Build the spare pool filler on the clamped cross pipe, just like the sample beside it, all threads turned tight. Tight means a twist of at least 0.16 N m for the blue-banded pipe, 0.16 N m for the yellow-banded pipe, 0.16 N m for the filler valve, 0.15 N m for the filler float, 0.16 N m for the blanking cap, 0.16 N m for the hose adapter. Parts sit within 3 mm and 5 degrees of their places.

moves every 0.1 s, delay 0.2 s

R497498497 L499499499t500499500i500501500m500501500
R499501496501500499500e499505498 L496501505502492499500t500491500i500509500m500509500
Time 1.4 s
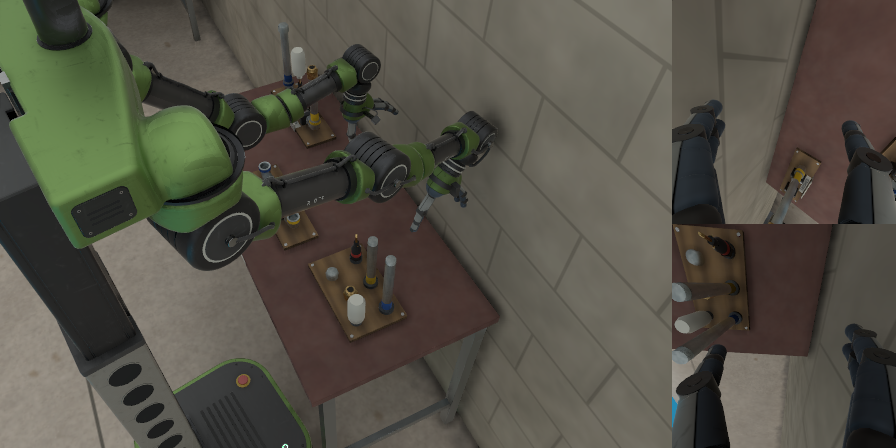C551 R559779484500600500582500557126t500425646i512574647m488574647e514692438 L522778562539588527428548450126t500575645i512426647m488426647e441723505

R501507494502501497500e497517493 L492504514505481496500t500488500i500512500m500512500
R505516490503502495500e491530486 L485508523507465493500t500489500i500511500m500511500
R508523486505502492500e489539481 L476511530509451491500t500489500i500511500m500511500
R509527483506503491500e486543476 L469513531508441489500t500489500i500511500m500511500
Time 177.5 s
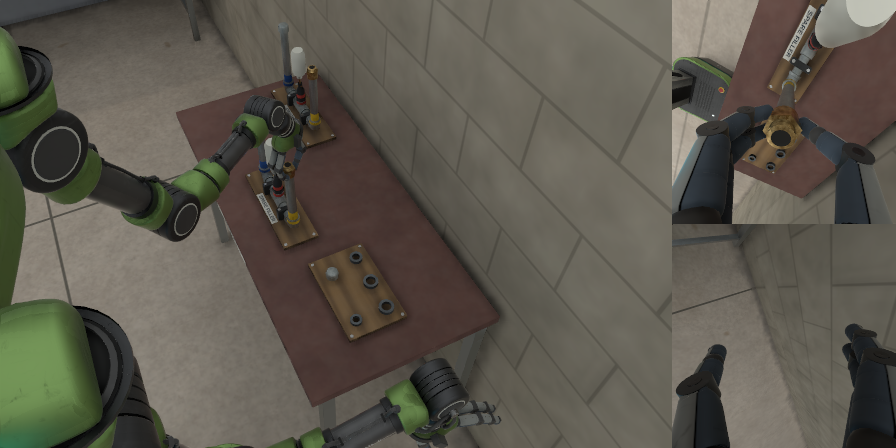C551 R554780351554583514579444524126t500425646i512574647m488574647e460730310 L465781524495600494569508572025t500522644i512480646m488480646e413721439

L499502498501571500500
L499502498500576499500
L499502498500577499500
L499502498499577499500
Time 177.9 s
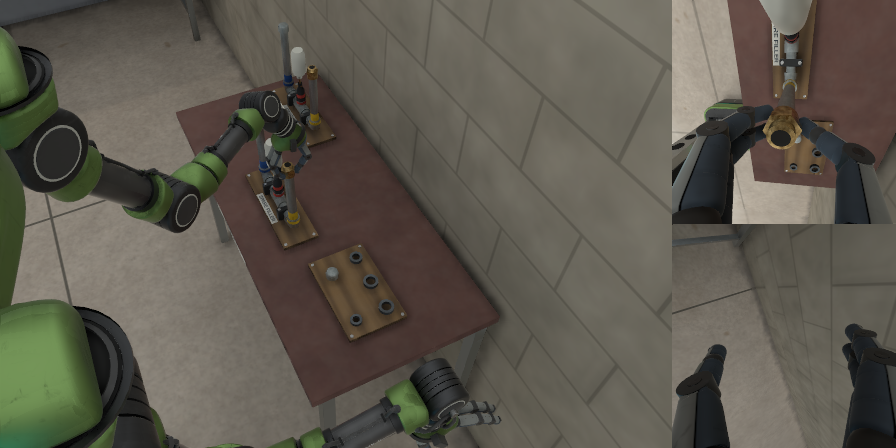C551 R554780351554583514579444524126t500425646i512574647m488574647e460730310 L465781524491600499598509516025t500522644i512480646m488481646e414718446

L499502498499577499500
L499502498499577499500
L499502499499577499500
L498502499499577500500
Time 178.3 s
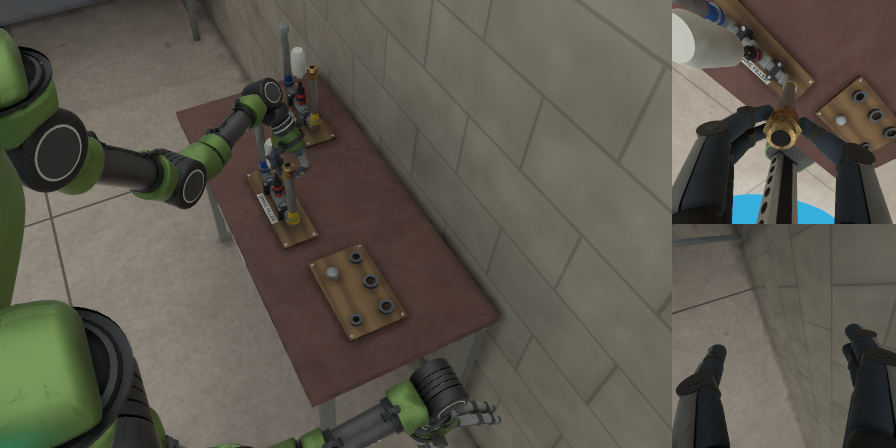C551 R554780351554583514579444524126t500425646i512574647m488574647e460730310 L465781524494600506577509437025t500522644i512481646m488481646e419709456

L498502499499577500500
L498501499499577501500
L499501499499577501500
L499501499500577501500
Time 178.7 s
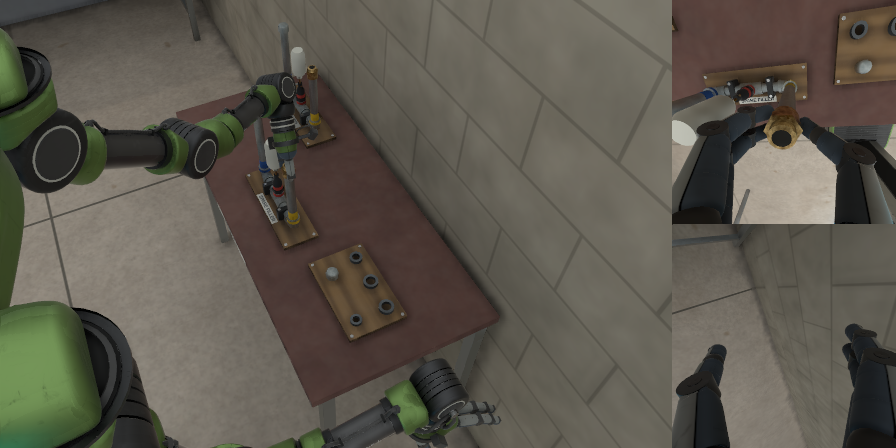C551 R554780351554583514579444524126t500425646i512574647m488574647e460730310 L465782524501600508504508400025t500523644i512481646m488481645e426698465

L499501499500577501500
L499501499500577501500
L499501499501577501500
L499501499501577501500
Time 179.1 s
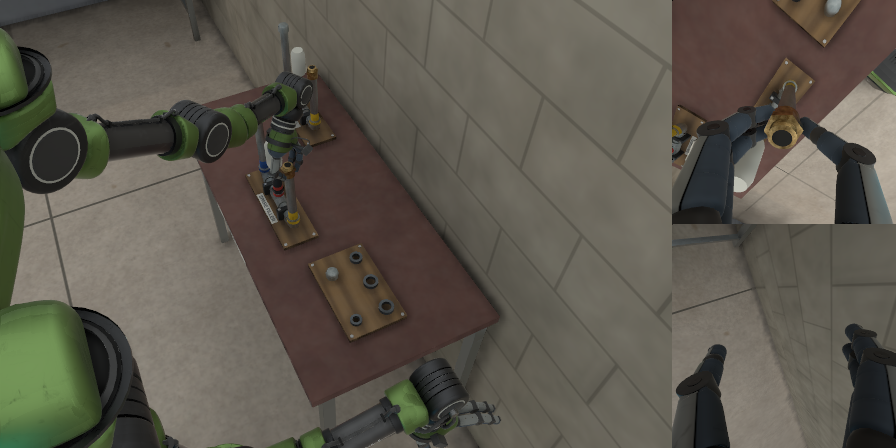C551 R554780351554583514579444524126t500425646i512574647m488574647e460730310 L465782524507600505428508431025t500523644i512481646m488482645e431696463

L499501499501577501500
L499501500501577501500
L499501500501577501500
L499501500502577501500
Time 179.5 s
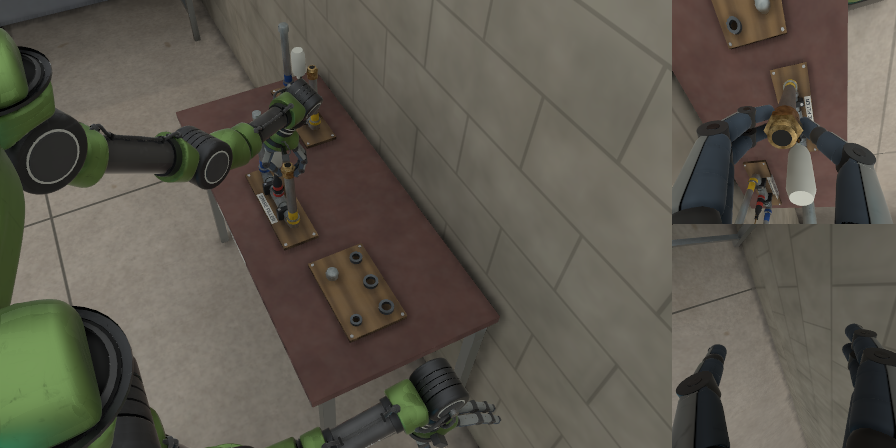C551 R554780351554583514579444524126t500425646i512574647m488574647e460730310 L465782524508600499401509508025t500523644i512481646m488481645e429707453

L500501499502577500500
L500501499502577500500
L500501499501577500500
L500501499502576500500
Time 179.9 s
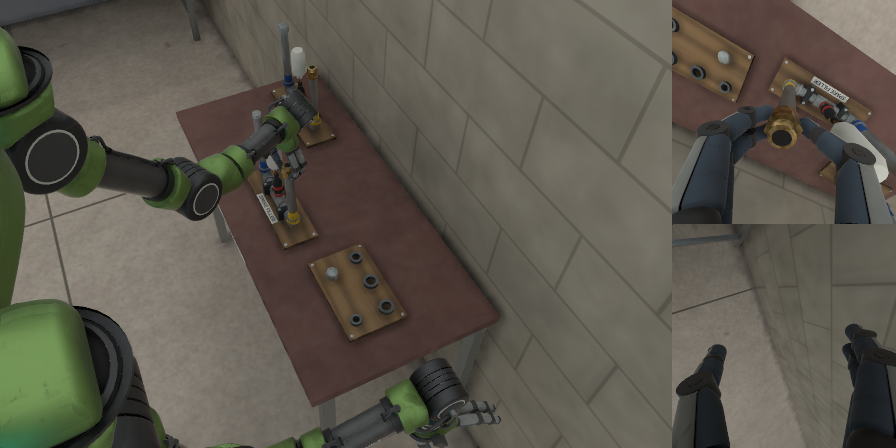C551 R554780351554583514579444524126t500425646i512574647m488574647e460730310 L465782524505600493440508579025t500523644i512481646m488481645e422717443

L500501499502568499500
L500501500502556499500
L500500500502537499500
hold
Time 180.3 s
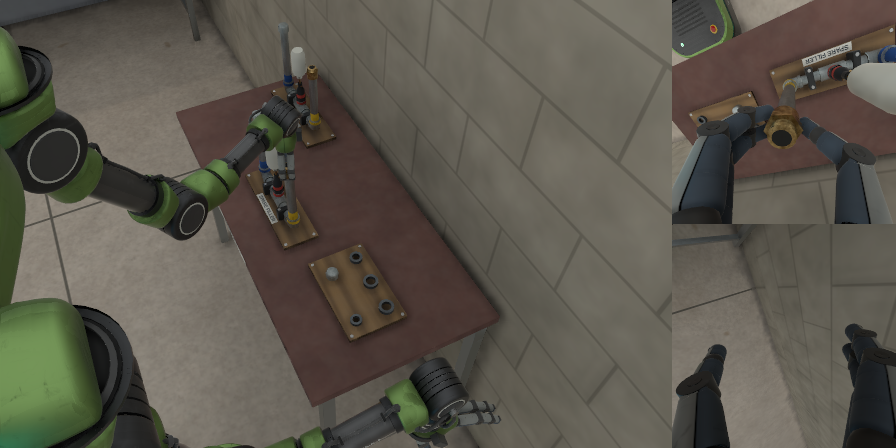C551 R554780351554583514579444524126t500425646i512574647m488574647e460730310 L465782524499600492515508599025t500523644i512481646m488481646e416722438

hold
hold
hold
hold
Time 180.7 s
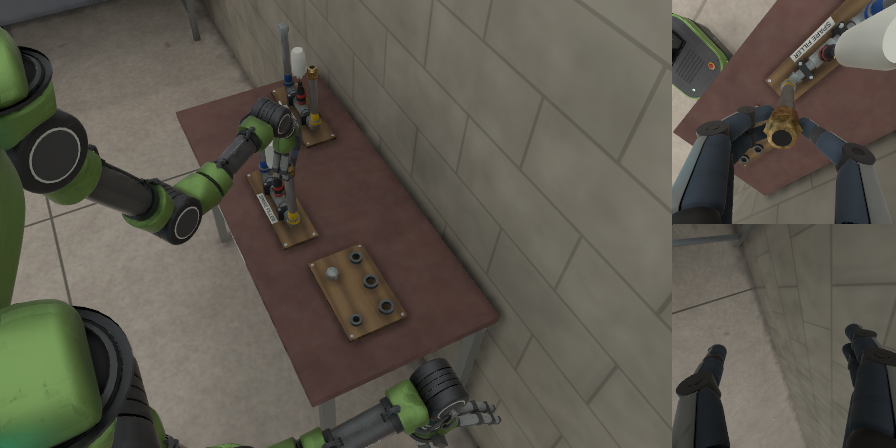C551 R554780351554583514579444524126t500425646i512574647m488574647e460730310 L465782524498600494538506592025t500522644i512481646m488481646e414722437

L500501499t500488496i500510497m500510497
L500501499500498500500t500501500i500501500m500501500
L499500499500486500500t500502500i500499500m500499500
L499500499499471500500t500503500i500498500m500498500
L499500499499452500500t500503500i500497500m500497500
L499499499500438500500t500505500i500493500m500493500
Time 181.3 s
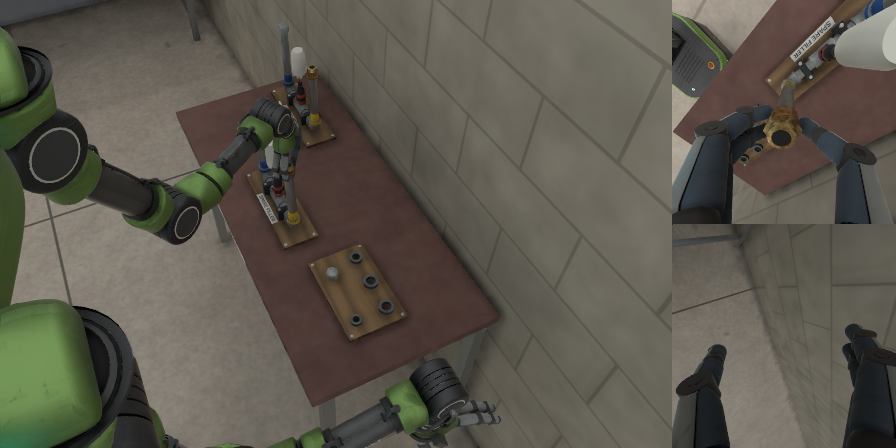C551 R554780351554583514579444524126t500425646i512574647m488574647e460730310 L465782524498600493527507596030t500525645i512479646m488478646e415722438

L499498499501429500500t500506500i500493500m500493500
L499498499501425500500t500503500m500495500
L500497499501424501500t500501501
L499498499500423501500
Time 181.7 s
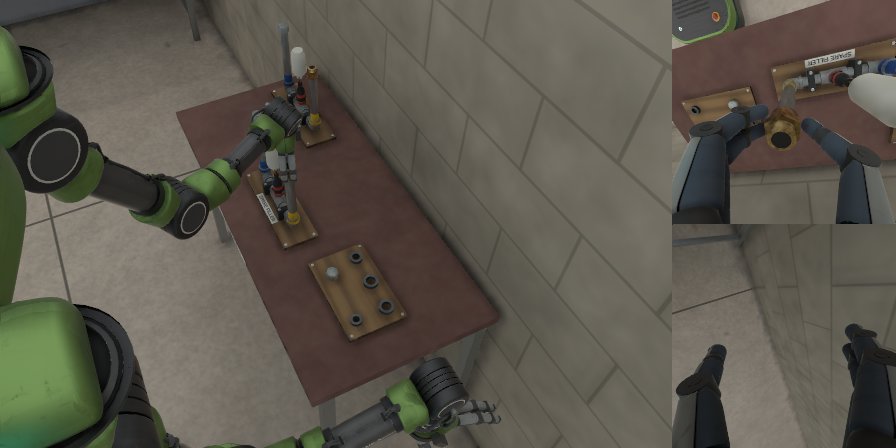C551 R554780351554583514579444524126t500425646i512574647m488574647e460730310 L465782524503600492467508594041t500530645i512473646m488472646e420718441

L499498499500423501500
L499498499500423501500
L499498499500424501500
L499498498500424501500
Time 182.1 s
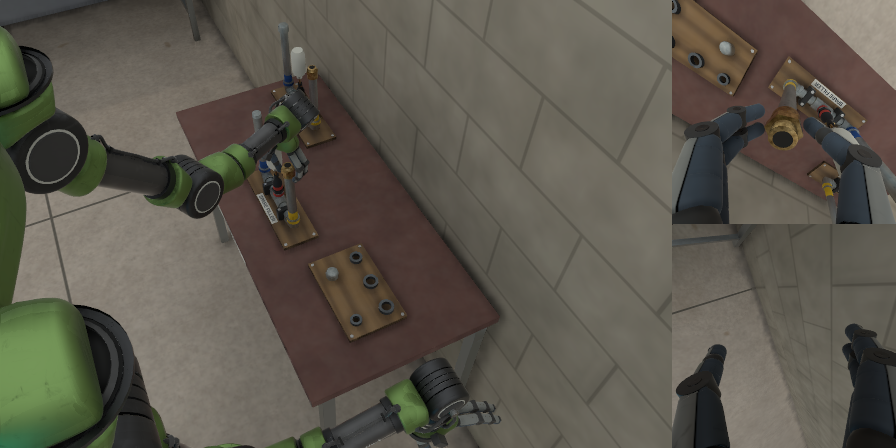C551 R554780351554583514579444524126t500425646i512574647m488574647e460730310 L465782524508600497407509537042t500530646i512471646m488471646e428709451

L498498498499424501500
L498498498499424501500
L498497498499424500500
L498497497499424500500
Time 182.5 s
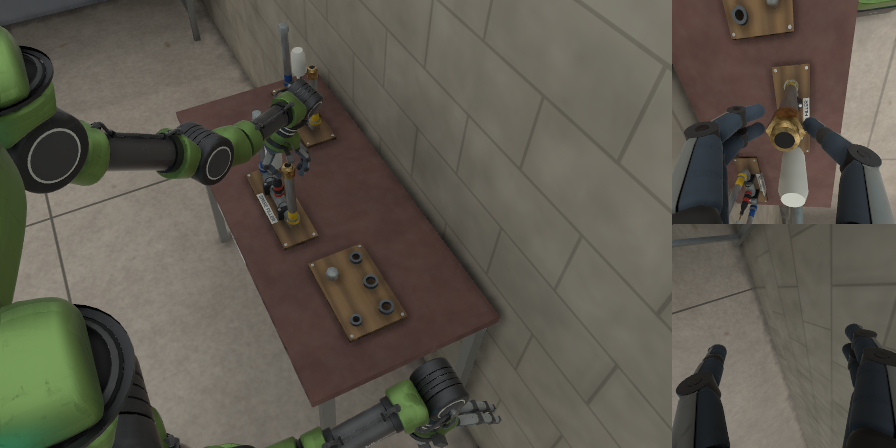C551 R554780351554583514579444524126t500425646i512574647m488574647e460730310 L465782524507600504411508455042t500530646i512471646m488471646e432697462

L498498497499424500500
L499498497499424500500
L499498497499424500500
L499498497499423499500
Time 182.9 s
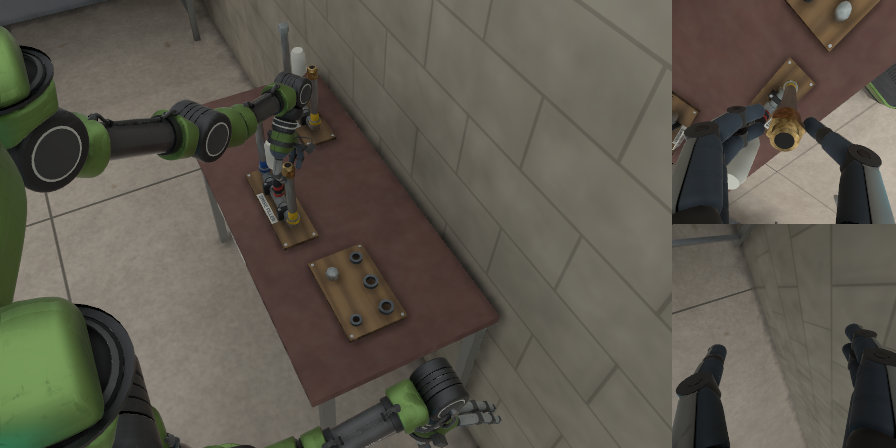C551 R554780351554583514579444524126t500425646i512574647m488574647e460730310 L465782525502600508474508404042t500530646i512471646m488471646e428696465

L499498497499423499500
L499499497499423499500
L500499497499424499500
L500499498500424499500
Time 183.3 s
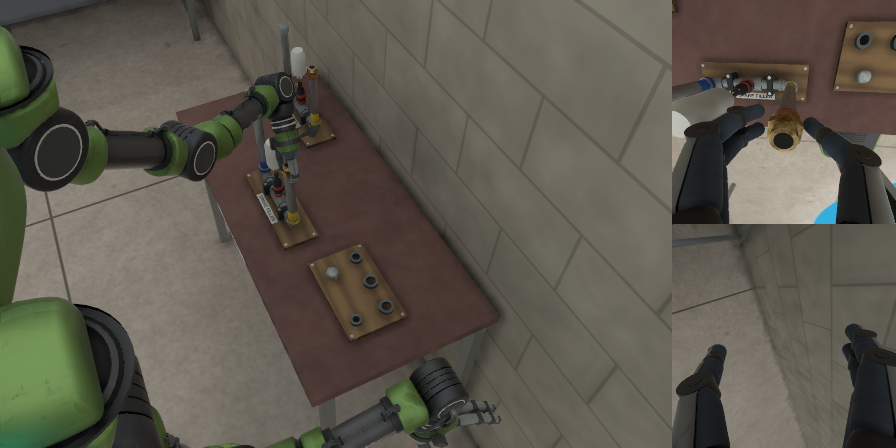C551 R554780351554583514579444524126t500425646i512574647m488574647e460730310 L465782525496600507556508417042t500530646i512471646m488471646e419708458

L500498498500424499500
L500498498500424499500
L500499498500424499500
L500499499500425499500
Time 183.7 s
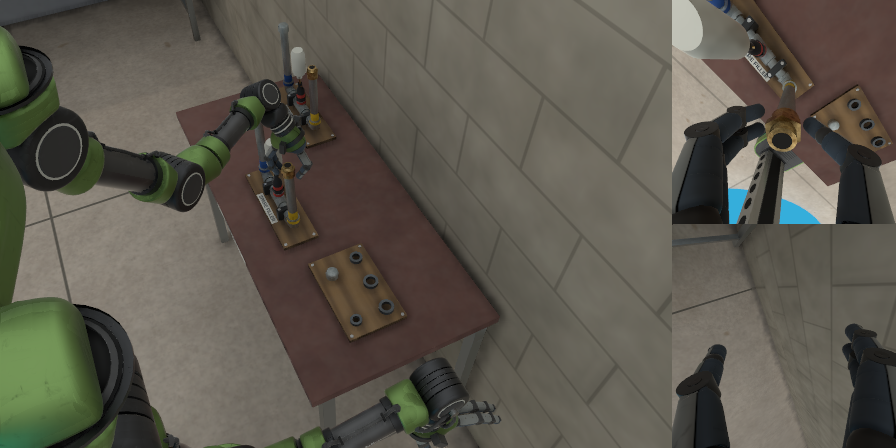C551 R554780351554583514579444524126t500425646i512574647m488574647e460730310 L465782525492600501599508487042t500530646i512471646m488471646e414717447

L501499499501433499500
L501498499501445499500
L501498499501464499500
L501499499501481499500
